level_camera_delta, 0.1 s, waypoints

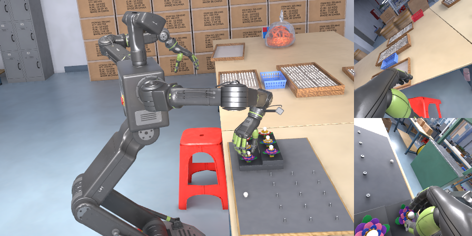R 220 743 1527, -1 100 -1, -79 -1 -61, 24, tips 15 27 124, 21 66 125, 4 67 126, -13 67 122, -28 69 110. L 1 561 2231, 0 100 0, -98 0 -21, 96, tips 15 12 123, 21 -106 124, 4 -106 125, -13 -107 122, -28 -104 102. Base. Camera 815, -3 35 94, 100 9 0

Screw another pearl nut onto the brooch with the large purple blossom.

R500500500500444500501t501500500i500501500m500500500r500500500l500500500 L499500499500500500500 B500500500
